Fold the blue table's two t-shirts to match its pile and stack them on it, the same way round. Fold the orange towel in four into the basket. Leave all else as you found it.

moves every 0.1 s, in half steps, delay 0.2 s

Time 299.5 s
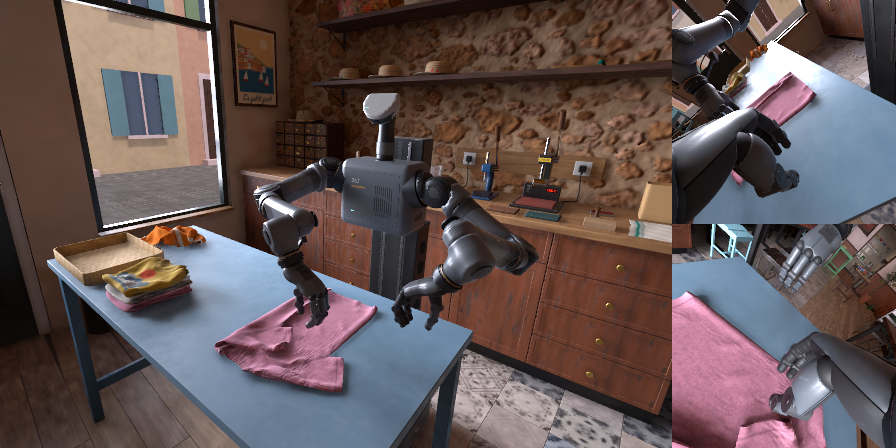C517 R483620447489599506582512444033t517522623i526571625m506572624r485572621e440569539 L544614428499600499581501441033t517479623i526428624m506429624r485428621e621589474

R559494553496500495500 L439500444
R559496553496500495500 L437500445
R562498551498500494500 L434500447
R562500551498500494500 L430502453
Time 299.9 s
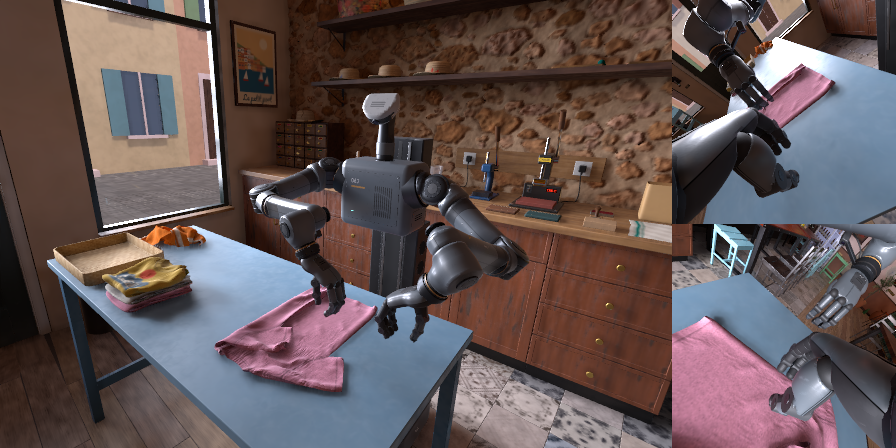C517 R496618458493600503582508443033t517522623i526571625m506572624r485572621e435570545 L531614415499600500581501441033t517479623i526428624m506429624r485428621e607588464

R565502548 L427506458
R566508545499500496500 L425510465
R566518540498500494500 L424520480
R565526535 L424530493
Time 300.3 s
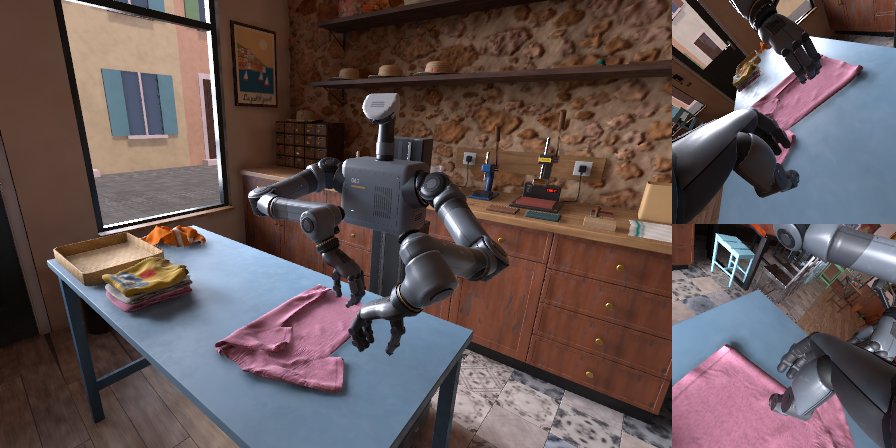C517 R511620468496600501582504443033t517522623i526571625m506572624r485572621e434573548 L515616407499600500581501441033t517479623i526428624m506429624r485428621e590585457

R564534534498500497500 L425540505
R560536529498500497500e516526495 L431542513
R550532522498500497500 L445536514
R535524513 L463526511
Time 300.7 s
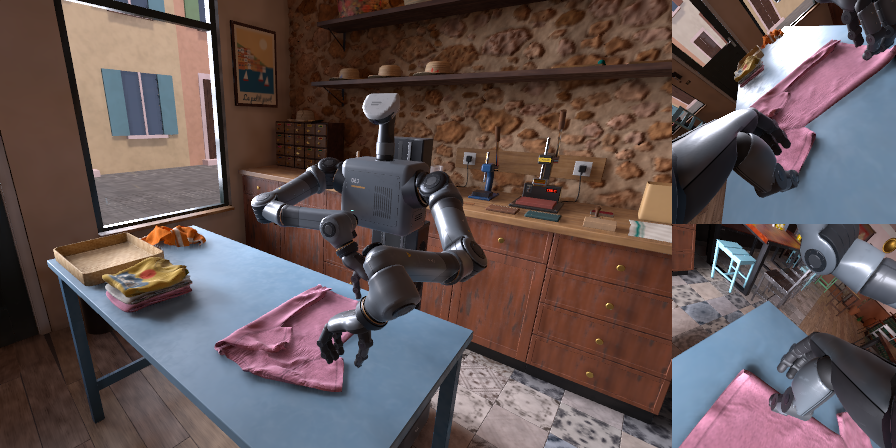C517 R525627475499600500582501443033t517522623i526571625m506572624r485572621e437580547 L499624408499600500581500441033t517479623i526428624m506429624r485428621e577586456

R521514507 L482514506
hold
L500500500
hold
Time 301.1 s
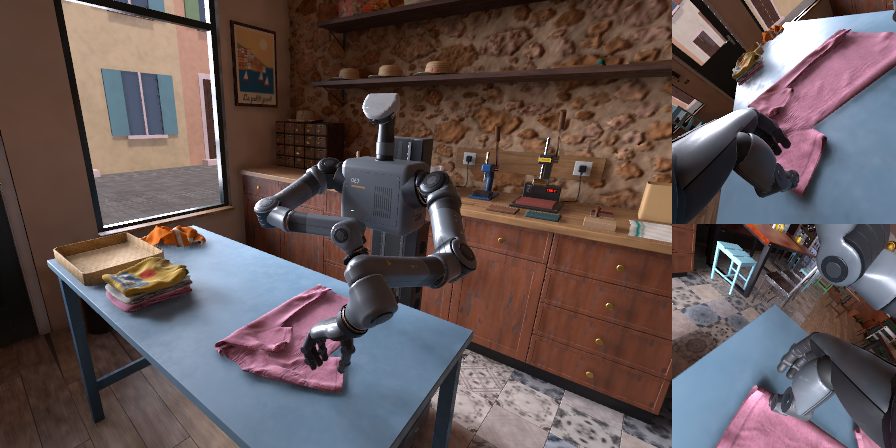C517 R528629476499600499582500443033t517522623i526571625m506572624r485572621e439582546 L496627409499600499581500441033t517479623i526428624m506429624r485428621e573587457

R499502498 L500502500
R499514498 L503516500
R499528498 L506532501
R498534497 L507538502
R499530498 L507536502
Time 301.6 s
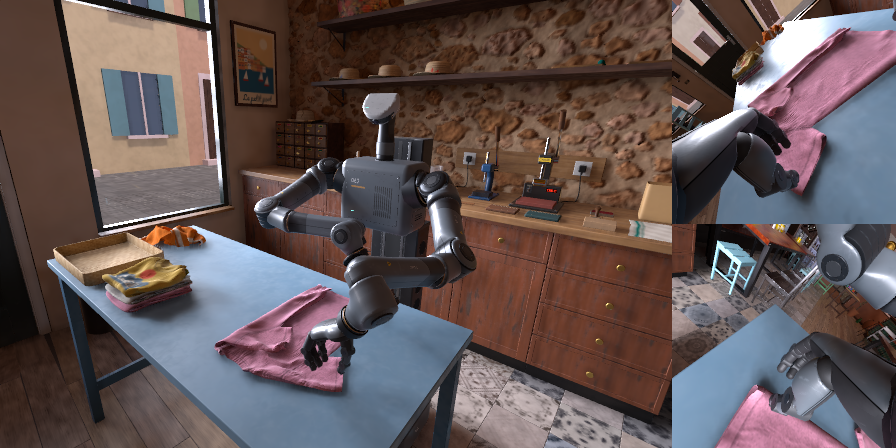C517 R528633476499600499582500443033t517522623i526571625m506572624r485572621e439584547 L496631409499600499581500441033t517479623i526428624m506429624r485428621e573588458

R500518500 L504524502
R500506500
Lt500499500r500502500
Lt500495500i500501500r500505500
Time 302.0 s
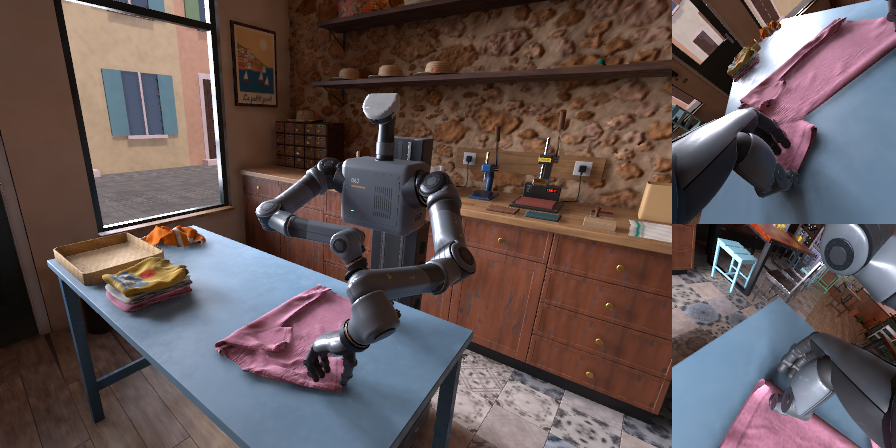C517 R528637476499600499582500443033t517522623i526571625m506572624r485572621e440586547 L497635410499600499581500441033t517479623i526429624m506429624r485428621e574590458

Lt500493499i500503500m500501500
R500502500 Lt500493499
R500504500 Lt500497500m500502500r500502500
Rt500500501 Lr500502500
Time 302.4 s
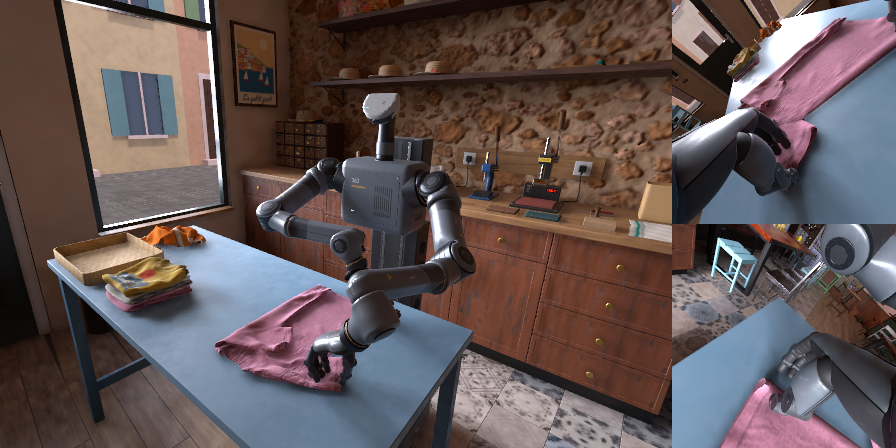C517 R528637476499600499582500443033t517522623i526571625m506572624r485572621e440586547 L497635410499600499581501441027t517474623i526430624m506429624r486433621e574590458

R499504498 Lt500502500r500502500
Lt500502500r500502500
hold
Rt500504500i500498500m500498500r500496500 Lt500498500i500502500m500501500
R497506502t500506499i500496500m500495500r501494500 Lt501488497i499507498m500504499
R495506504t500506499i500496500 L498502501t502476492i499514496m500508498
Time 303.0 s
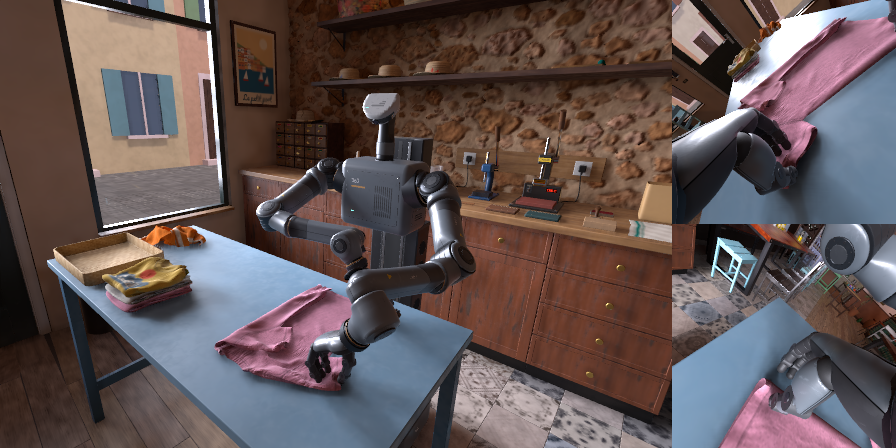C517 R528637476499600499582500443032t517522624i526571625m506572624r485571621e440585547 L497635410499600499581501441025t517473623i525431624m506431624r486436621e574590458

R494504502t500506499i500496500m500495500r501494500 L495502504t503471488i499517494m500510497r500501500
R496504501t500504500i500496500m500495500r501494500 L494502502t503479491i499513496m500508498r500502500
R497504502t500503500i500496500m500495500r501494500 L496500501i499512497m500506499r500503500
R497504502t500503500i500495500m500495500r501494499 L495498504t503485493i499513496m500505499r500504500
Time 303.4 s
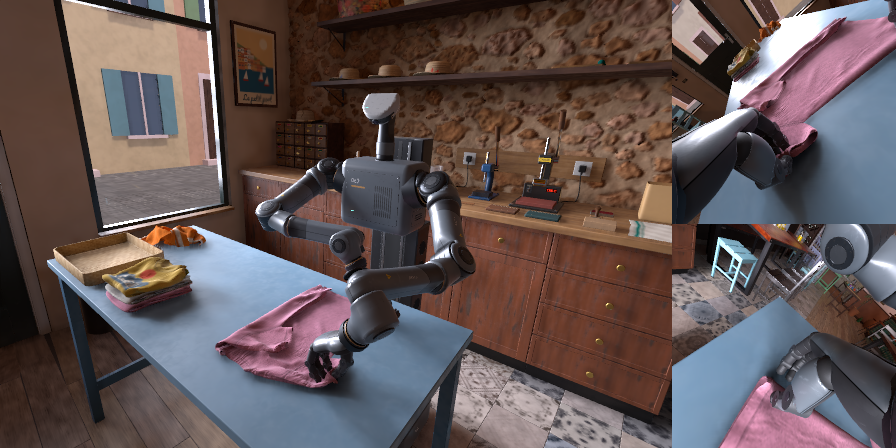C517 R527637476499600499582500443022t517528623i525567625m506566624r486564621e440585548 L496636410499600499581500441000t518455618i525440622m506439622r486437621e573590459

R495504504t500504500i500495500m500495500r501494499 L495500504t503483493i499514496m500506499r500504500
R495504504i500495500m500495500r501494500 L497502502t503482492i499515495r500504500
R495504504t500503500i500495500m500495500 L496500501t503481491i499516494m500506498r500503500
R494504502t500504500i500495500m500495500r500495500 L495502504t503480490i499517493m500508497r500503500
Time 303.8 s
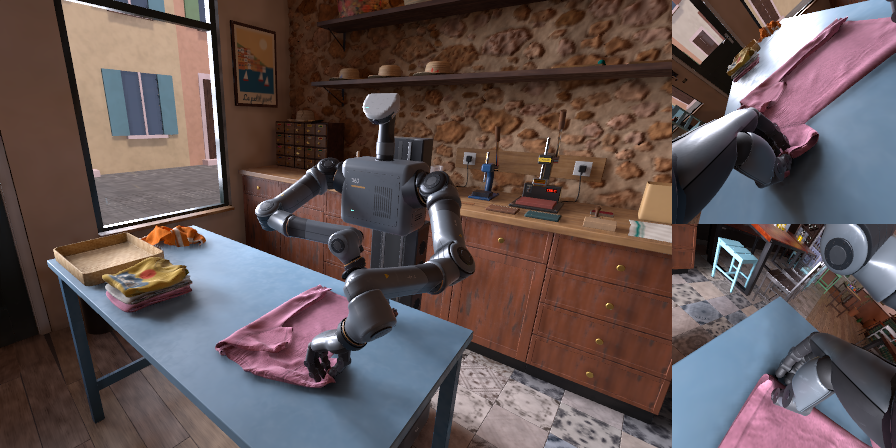C517 R526637477499600499582500443011t517532623i525560625m506559625r487556621e439585549 L495635411499600499581500441000t517455619i525441623m506442623r486442621e573590459

R494504502i500495500m500495500r501494500 L495502504i499518493r500503500
R495504504t500503501i499495500m500495500 L495502504
R495504504t500503501i499494500m500495500r500496500 L496502501t503479490
R494504502t500504500i499494499m500494499 L496502501m500508497
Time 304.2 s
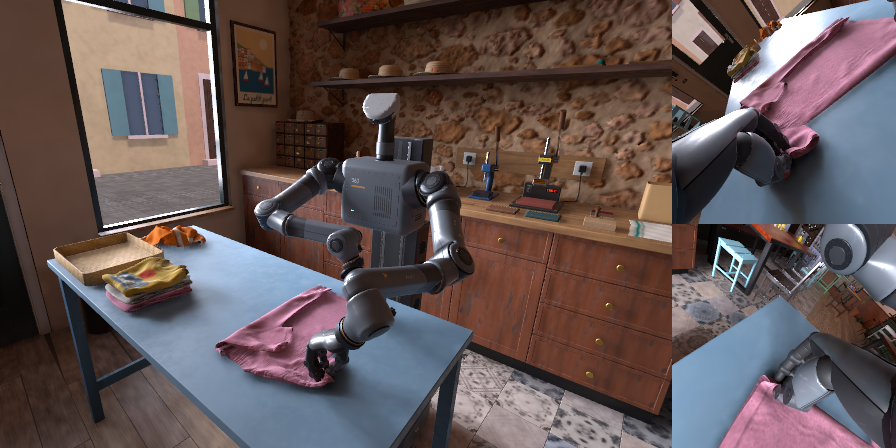C517 R525637478499600499582500443001t517536623i524555625m506553625r487550621e438585550 L494635412499600499581500441000t517455619i525441624m506442623r487445621e573590459

Rt500505500i499494499 Lr500501500
Rt500506500m500497500 Lt504478489i498519492m500509496
Rt500504500i500497499m500499500 Lr500501500
Rt502515495i499489496m500495498
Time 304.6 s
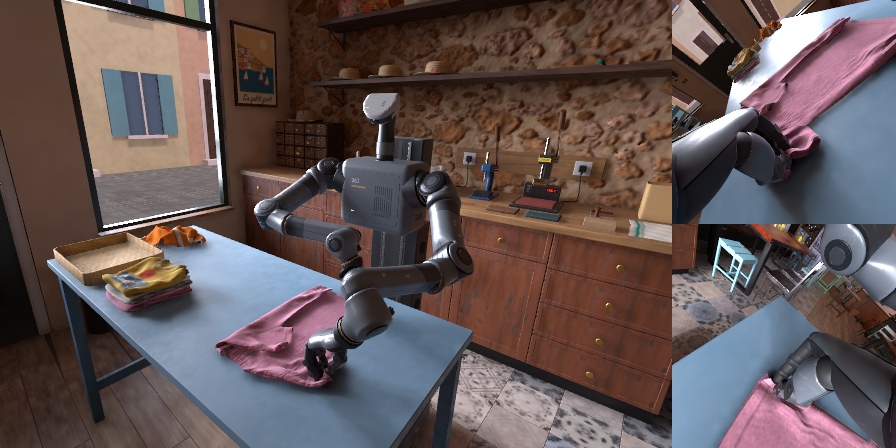C517 R525637478499600499582500443000t517539625i524552625m506549625r487547621e438585550 L494635412499600499581500441000t517455620i525441624m506442624r487446621e572590459

Rt504528487i499484493m500491495 Lr500501500
Rt506536480i498479489m500488493
hold
R500504500t507534482
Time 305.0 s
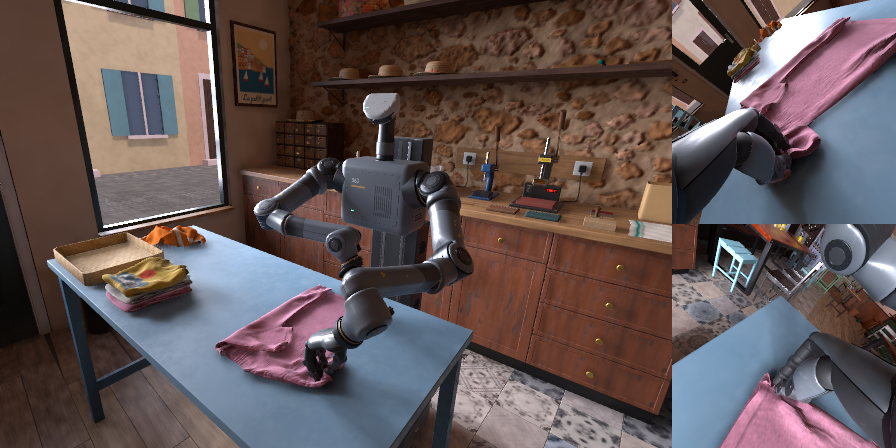C517 R524637478499600499582500443000t515542624i524549624m506548625r487547621e438585550 L494635412499600499581500441000t517455620i525441624m506442624r487447621e572590459

hold
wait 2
R497496502499500498500 L498492501499500498500
R495488504496500495500 L495478504496500495500
R489478506495500494500 L489462509495500494500i498520492
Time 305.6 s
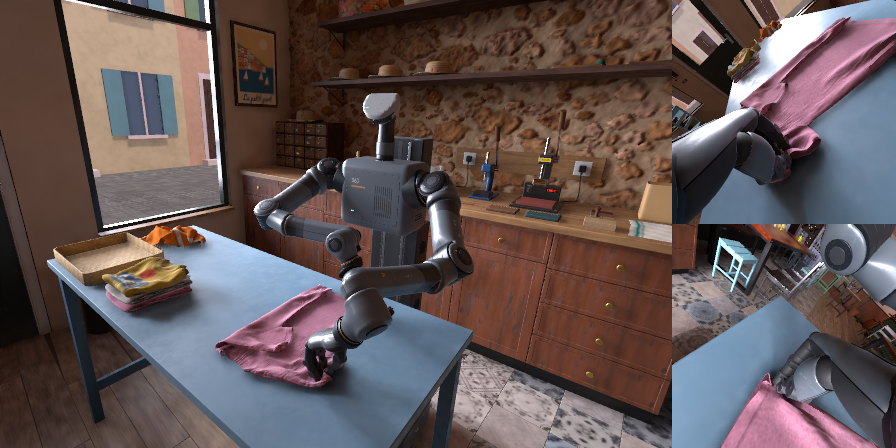C517 R524636478500600498582499443000t515544623i524549624m506548625r487547621e437585551 L494634412500600499581499441000t517455620i525440624m506442624r487447621e573590459

R486472511495500491500 L483450513494500492500
R483474513495500491500 L475450520493500491500m500510496
R481478515493500491500 L470456523493500491500t504477488
R477484516493500491500 L464464525493500491500r500501500
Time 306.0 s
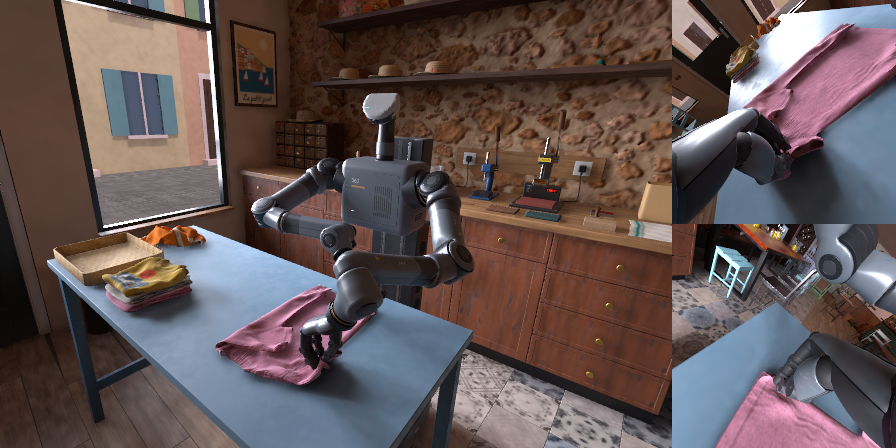C517 R522631480506600495582492443000t515544623i524549624m506548625r487547621e433584556 L490625415505600494581492441000t517455620i525441625m506443624r487447621e571588457

R477488516493500491500t502499501i500502500m500503500r500504500 L461472528493500491500i498520492
R478492514495500491500 L467480526494500492500
R484496512498500494500 L476488518
R492498506t501501499 L489494509499500498500t504476487i498520491
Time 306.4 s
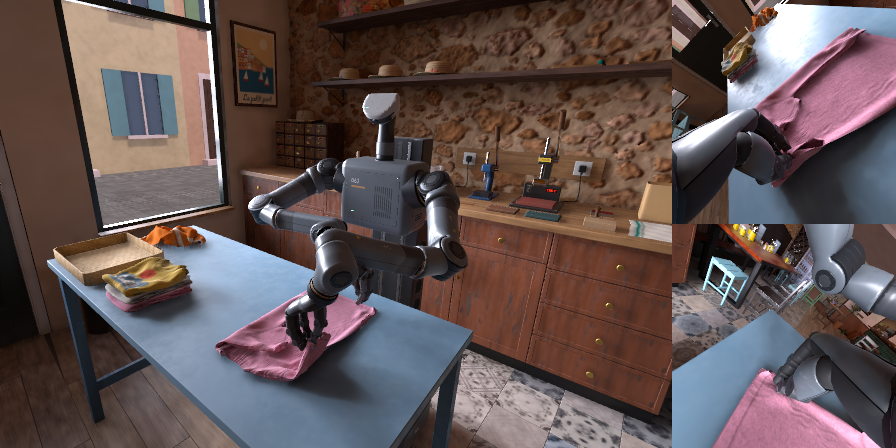C517 R517629483513599490581484444000t516542624i524552625m506550625r487550621e429584565 L483619420512599489580484442000t517456620i525441625m506443624r487448621e566585457

Rt500502499 Lm500510495
hold
hold
hold
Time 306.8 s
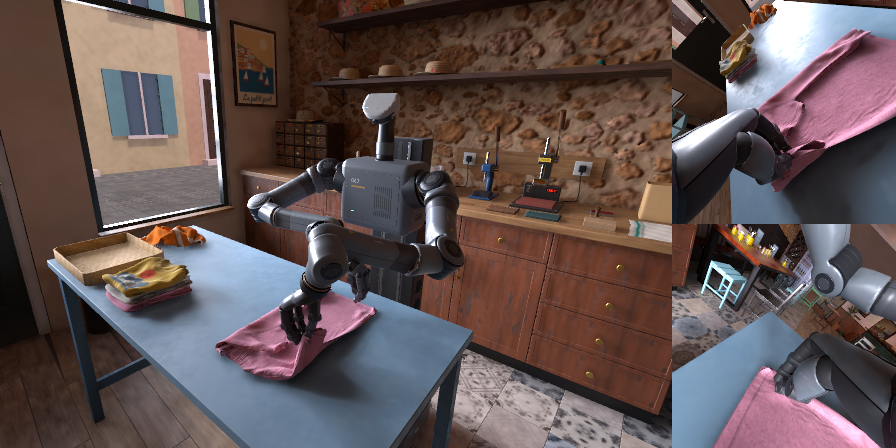C517 R516628484514599490581483444000t516542624i524553625m506551625r487551621e428583566 L481618421513599488580483442000t517456620i525442625m506443624r487448621e565585457

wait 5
Rt500501499
hold
hold
Rt501503499
Ri500498499
R502500499t500501499i500500499m500501500r500502500
R505500496501500502500t500493501i501507501m500509501r499509500
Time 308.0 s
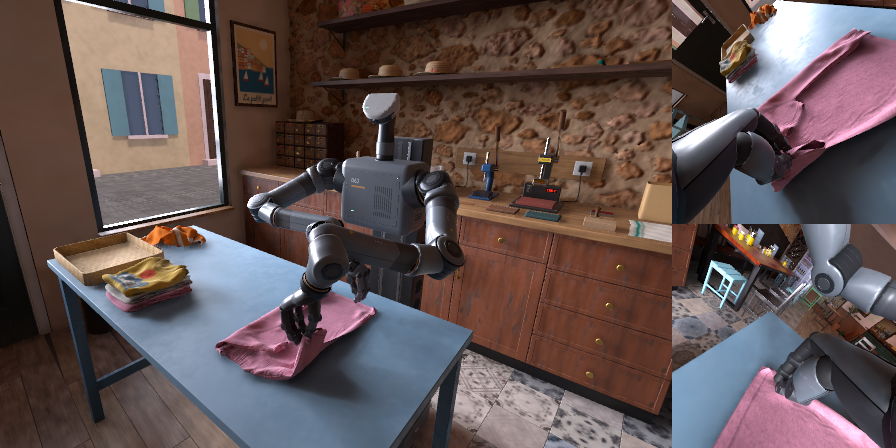C517 R516628484514599490581483444000t516542623i524552625m506551625r487551621e428583566 L481618421513599488580483442000t517456620i525442625m506443624r487448621e565585457

R509502493502500506500t500482501i502517502m500515502r499513500
R514502489505500509500t500479501i502517501m500515500r499515500
R517502489506500508500t500485499i501513499m500512499r499509500
R516502488506500508500m500508499r499508500
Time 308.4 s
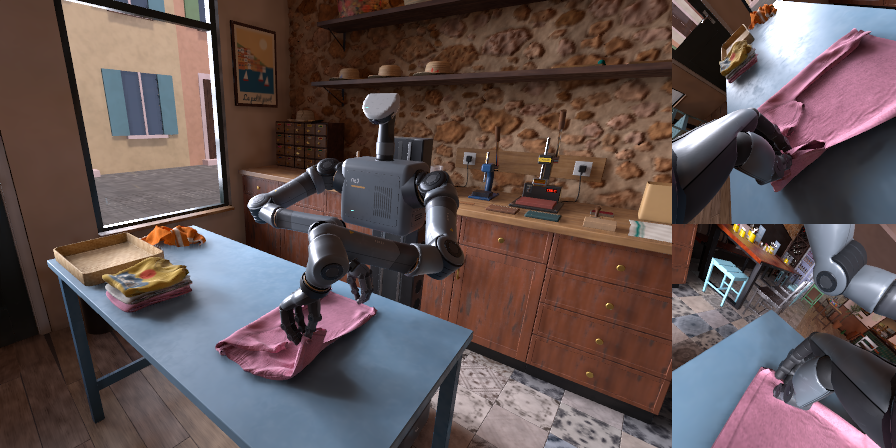C517 R518629482509599492582488443026t516525624i525568626m506566625r486566621e430583562 L481618421513599488580483442000t517456620i525442625m506443624r487448621e565585457

R519502488507500509500t500498500
R517502487506500511500
R516502488506500508500t501501501i500499500
R511502491505500506500t501501500i500499500
